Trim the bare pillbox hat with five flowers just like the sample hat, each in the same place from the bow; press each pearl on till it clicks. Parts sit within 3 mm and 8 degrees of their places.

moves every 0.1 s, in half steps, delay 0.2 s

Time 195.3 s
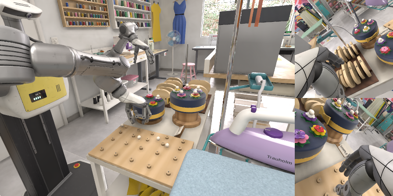C523 R485592399500600500600500505030t515527634i526574635m507572635r489543571e429509322 L490545514500600500407500538104t509510633i525388635m506387635r489387631e421547574

R498530493t500502501
R496518499t500503501i500497500
R498506499t500502500m500498500r500500499
Rt500507498i500496499m500496499r500500497
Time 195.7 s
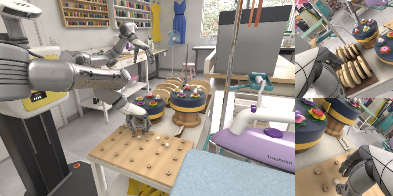C523 R485600397500600500600500505025t515530634i526570635m507570635r489543572e429514321 L490545515500600500407500537104t509510633i525388635m506387635r489387631e421547574

Rt500501500i500500501m499500500r500500499
Ri500501500m500502500
hold
R496502501r500500501
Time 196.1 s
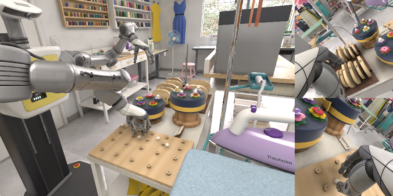C523 R485600397500600500600500505021t516532634i526569636m506569635r489543570e429514321 L490545514500600500407500538104t509510633i525388635m506387635r489387631e421547574

R492512506
R492520506
R495524503
R498520501
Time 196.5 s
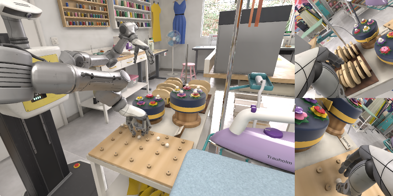C523 R485602398500600500600500505023t515531634i526570635m507570635r489543571e430516322 L490545514500600500407500537104t509510633i525388635m506387635r489387631e421547574

R498514499
R498506499
hold
hold
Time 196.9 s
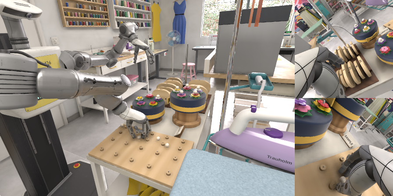C523 R485606398500600500600500505023t515531634i526570635m507570635r489543571e430518322 L490545514500600500407500538104t509510633i525388635m506387635r489387631e421547574

R497500495
R498500493
R498500491
hold
hold
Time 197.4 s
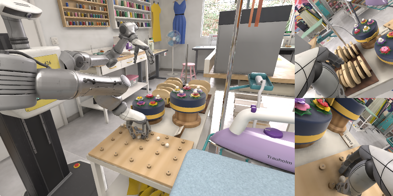C523 R485606397500600500600500505023t515532634i526570635m507570635r489543571e430518322 L490545515500600500407500537104t509510633i525388635m506387635r489387631e421547574

hold
Rt501504500i500497500m500497500
Rt501505500i500496500m500495500
Rt501505500i500496500
R499500498t501506500i500496500m500495500
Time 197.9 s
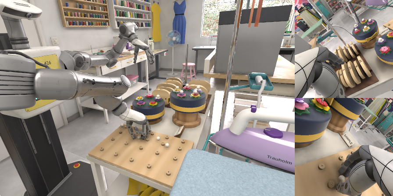C523 R484606397499600500600501505019t516532635i526568635m507568635r489543571e430518321 L490545514500600500407500538104t509510633i525388635m506387635r489387631e421547574

Rt501507499i500496500m500495500
Rt501508499i500496500m500495500
Rt501508499i500495500m500495500
Rt500502499i500495500m500495500
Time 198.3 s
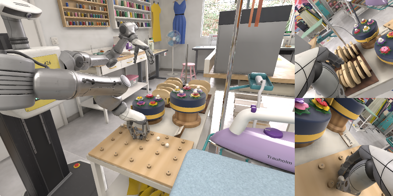C523 R484606396499600500600501505011t516536635i526563635m507562635r489543571e429518321 L490545514500600500407500538104t509510633i525388635m506387635r489387631e421547574

Rt501507498i499499499m500498499
Rt501512496i499497498m500497497r500500497
Rt502517495i499496498m499496497
Rt502516495i499495498r500500497
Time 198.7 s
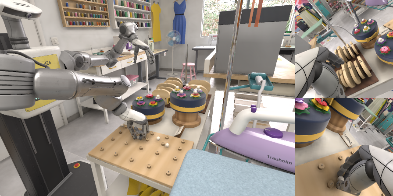C523 R484606396499600500600501505009t516536635i525562635m507560635r489543571e429518321 L490545514500600500407500538104t509510633i525388635m506387635r489387631e421547574

R498494499t501514496i499494498m499495498r500500497
R498484501t501513496r500500497
R499466504t501512496i498492497r500500497
R500446506t501512496r500501497
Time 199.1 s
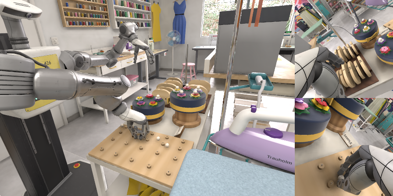C523 R485605396500600500600500505006t517539634i526563635m506560635r489543566e429517321 L490545514500600500407500538104t509510633i525388635m506387635r489387631e421547574

R502432521t501512496r500501497
R507424542t501512496r500501497
R514426567t500512496r500501497
R519430585500502500500t500512496
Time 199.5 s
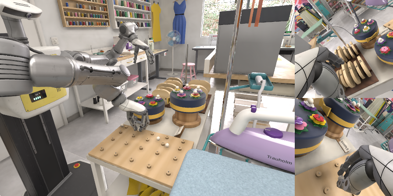C523 R485592401500600500600500505006t517539634i526562635m506560635r489544563e430510324 L490545514500600500407500537104t509510633i525388635m506387635r489387631e421547574

R521442598t500512496r500501499
R521450604t500512496r500502499
R523460607t500512496
R524466609501502498500t500512496
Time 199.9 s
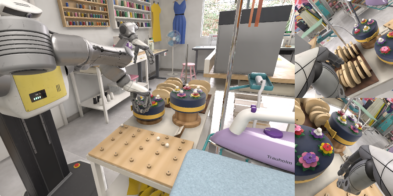C523 R490580420499600500600501504006t517539634i526562635m506560635r489546560e436504340 L490545515500600500407500537104t509510633i525388635m506387635r489387631e421547574

R524472611t500512496
R523478613t500512496
R521486606t500512496
R518490593501502498500t499512496
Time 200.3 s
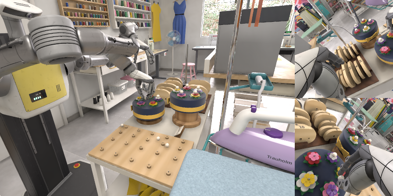C523 R495575443499600499600501503006t517539634i526562635m506560635r489547560e442503362 L490545514500600500407500537104t509510633i525388635m506387635r489387631e422547574

R515498571t499512496
R511504549t499512496
R506508529t499512496
R501510511t499512496
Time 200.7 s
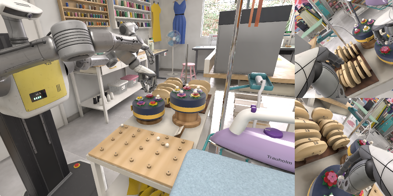C523 R498574459499600499600501502006t517539634i526562635m506560635r489547560e443505378 L490545515500600500407500537104t509510633i525388635m506387635r489387631e422547574

Rt499512496
Rt499512496
Rt499512496
R498500499t499512496
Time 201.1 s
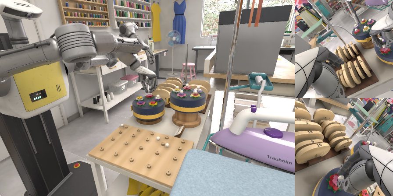C523 R499576461500600500600500502006t517539634i526562635m506560635r489547560e443506380 L490545514500600500407500538104t509510633i525388635m506387635r489387631e422547574

Rt498512496
Rt498512496
R499500498t498512496
R499504496t498512496
R499506498t498512496
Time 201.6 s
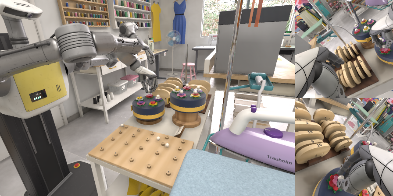C523 R499576461500600500600500502006t517539634i526562635m506560635r489547560e443506380 L490545514500600500407500537104t509510633i525388635m506387635r489387631e422547574

R496506499t498512496
R496506499t498512496
R496506499t498512496
R498506499t498512496
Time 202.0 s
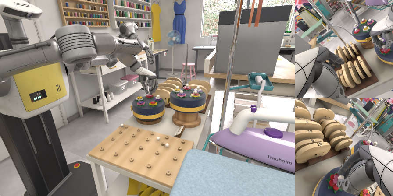C523 R499578461500600500600500502006t517539634i526562635m506560635r489547560e443507380 L490545514500600500407500538104t509510633i525388635m506387635r489387631e422547574

R498504499t497512496
Rt497512496
Rt497512496m501496498
Rt497512496
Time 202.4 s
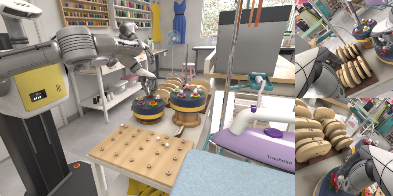C523 R499579461500600500600500502007t517538634i526562635m506560635r489547560e443507380 L490545514500600500407500537104t509510633i525388635m506387635r489387631e422547574

Rt497512496
Rt498506498i499496499m500498499
Rt500501500i500501500m499500500
Rt500499500
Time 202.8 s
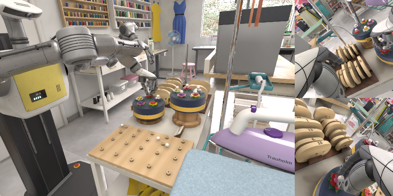C523 R499579461500600500600500502007t516538634i526562635m507560635r489547560e443507380 L490545514500600500407500538104t509510633i525388635m506387635r489387631e422547574

Ri500501500m499501500
Rt500499500i500501500m500501500
Ri500501500m500502500
Rt499495500i500505500m500506500r500500501
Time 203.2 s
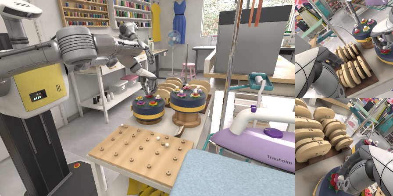C523 R499579461500600500600500502010t516536635i526564635m506561635r489547560e443507380 L490545514500600500407500537104t509510633i525388635m506387635r489387631e422547574

Ri500506500m501509500r500498505
Rt500497499i500504500m501506500
Ri500501500r500499506
R495490496t500501500i500499500r500499506
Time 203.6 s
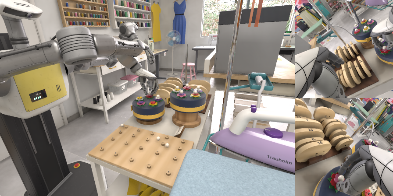C523 R499579461500600500600500502020t515532635i526569635m507568635r489546563e443508380 L490545514500600500407500537104t509510633i525388635m506387635r489387631e422547574

R491478495r500499505
R484472491r500499504
R476476489r500499502
R479486487
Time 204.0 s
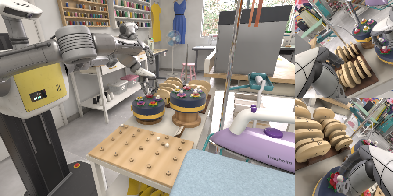C523 R498577460500600500600500502020t516533634i526569635m507569635r489544570e443505379 L490545514500600500407500538104t509510633i525388635m506387635r489387631e422547574

R485498494
R494508498
R498510499
R499510498
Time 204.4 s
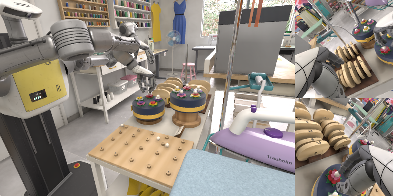C523 R495575459500600500600500502020t516533634i526568635m507569635r489543571e443504377 L490545514500600500407500538104t509510633i525388635m506387635r489387631e422547574

R496512499
R496512499i500502501
R496512499
R496506499499500502500
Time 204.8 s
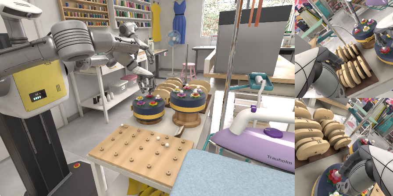C523 R495576459501600500600499502019t516533634i526567635m507569635r489543571e443504377 L490545514500600500407500538104t509510633i525388635m506387635r489387631e422547574

R496494499
R496490499i500503502
R496490499i500502501
Ri500499500
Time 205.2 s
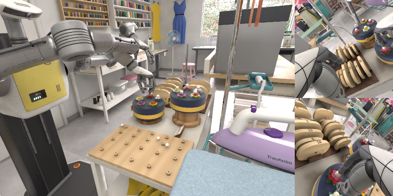C523 R495575459500600500600500502020t516533634i526569636m507569635r489543571e443504377 L490545514500600500407500538104t509510633i525388635m506387635r489387631e422547574

hold
Ri500499499
R499494496t500499500i500501500m500501501
R499488489i500501500
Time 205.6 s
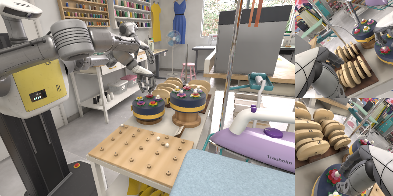C523 R495574459500600500600500502020t516533634i525568636m507569635r489543571e443503377 L490545514500600500407500537104t509510633i525388635m506387635r489387631e422547574

R501482475500502500500i500501500
R505484456500504500500t500499500
R507492433500504500500
R510502415500504500500
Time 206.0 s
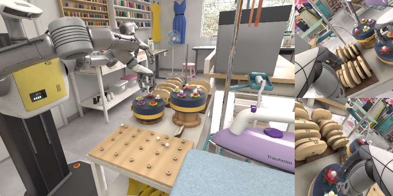C523 R496572454500600500600500500022t515532634i526569636m507570636r489543571e442502373 L490545515500600500407500538104t509510633i525388635m506387635r489387631e422547574

R514510402500504500500
R514516396500504500500
R515522392500504500500
R515528392500504500500
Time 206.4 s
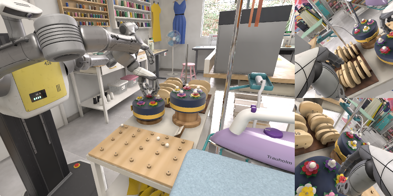C523 R499574435500600500600500498023t515531634i526570636m507570636r489543571e441502357 L490545514500600500407500538104t509510633i525388635m506387635r489387631e422547574

R515534394499504502500
R512540395499504502500
R513544400500504500500
R512550401500504500500
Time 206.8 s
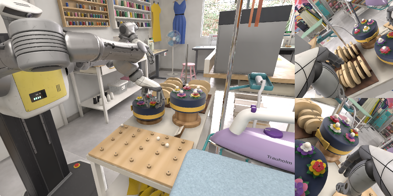C523 R503581414499600500600501495023t515531634i526570636m507570636r489543571e437506340 L490545514500600500407500538104t509510633i525388635m506387635r489387631e421547574

R511556414500504500500
R507558433500504500500
R504554457
R501542475498502499500
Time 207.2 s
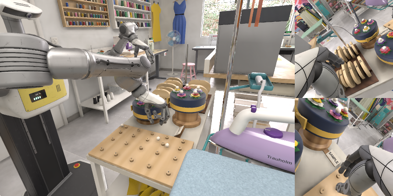C523 R506592396499600500600501492023t515531634i526570636m507570636r489543571e434513329 L490545514500600500407500538104t509510633i525388635m506387635r489387631e421547574

R499530489
R499518496
R499508498
hold
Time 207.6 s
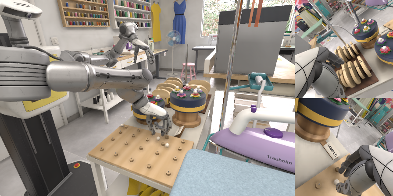C523 R506600393499600500600501491023t515531634i526570636m507570636r489543571e434517328 L490545515500600500407500537104t509510633i525388635m506387635r489387631e421547574

hold
R496508501
R494516500
R494522500
R496520501
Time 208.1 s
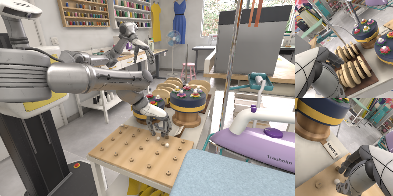C523 R506602393499600500600501491023t515531634i526570636m507570636r489543571e434518328 L490545514500600500407500538104t509510633i525388635m506387635r489387631e421547574

R498516501
R498510499
hold
hold
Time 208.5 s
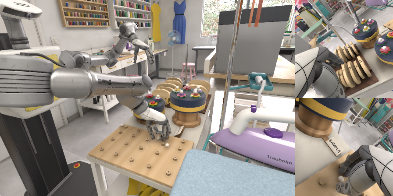C523 R506605393499600500600501491023t515531634i526570636m507570636r489543571e434521329 L490545514500600500407500538104t509510633i525388635m506387635r489387631e421547574

Rt500502500i500498500m500497500
Rt501505500i500495500m500494500
Rt501505500i500494500
Rt501505500i500494500m500494500
Rt501505500i500494500m500494500
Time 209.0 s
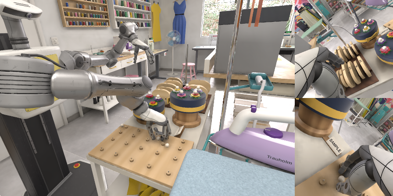C523 R506606393499600500600500491016t516534634i526566636m507567636r489543571e434521329 L490545514500600500407500537104t509510633i525388635m506387635r489387631e421547574

Ri500494500m500494500
Rt500501500i500498500m499498499
Rt501506498i499497499m499496498r500500499
Rt501512496i499495498m499495497r500500497
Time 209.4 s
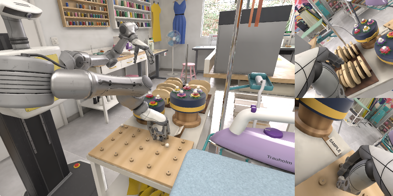C523 R506605393500600499600500491009t516537635i526561636m507563637r489543571e434521329 L490545514500600500407500538104t509510633i525388635m506387635r489387631e421547574

Rt502515495i498493497m500493497
Rt501513496r500500497
R498490499t501513496i498492497m500492497r500500497
R498476499t501513496r500500497
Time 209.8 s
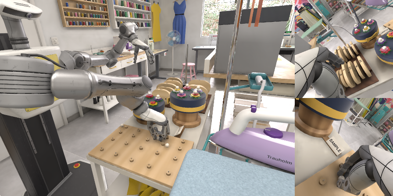C523 R506606393499600500600501491007t517539634i526561636m507562636r489543569e434521329 L490545514500600500407500537104t509510633i525388635m506387635r489387631e421547574

R497456503t501513496r500500497
R494440513t501514496m499493497r500501497
R487428530t501514496r500501497
R481422551t501514496r500501497
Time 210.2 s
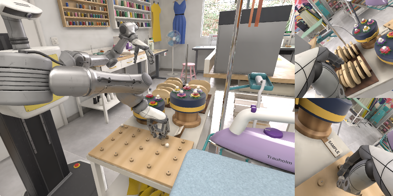C523 R506600394500600500600500491007t517538634i526561636m507562636r489544565e434516329 L490545514500600500407500538104t509510633i525388635m506387635r489387631e421547574

R475426572t501513496
R468434588t501513496r500501498
R465448598500498500500t501513496
R464454600t500513496r500502499
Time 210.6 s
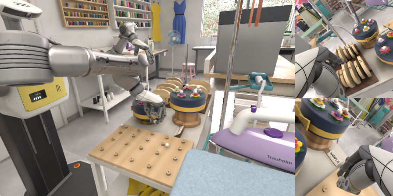C523 R502585405500600500600500491007t517539634i526561636m506562636r489545561e436507336 L490545514500600500407500537104t509510633i525388635m506387635r489387631e421547574

R463462604t500513496
R461468605t500513496
R460476607t500513496
R463482606t500513496
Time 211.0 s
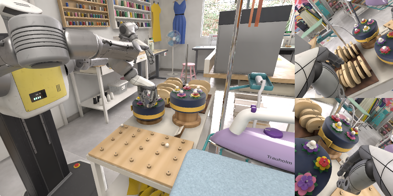C523 R494577426500600500600500492007t517539635i526561636m506562636r489547560e439501351 L490545514500600500407500537104t509510633i525388635m506387635r489387631e421547574

R465488596500498500500t500513496
R470496581t500513496
R477502558t500513496
R484506539t500513496
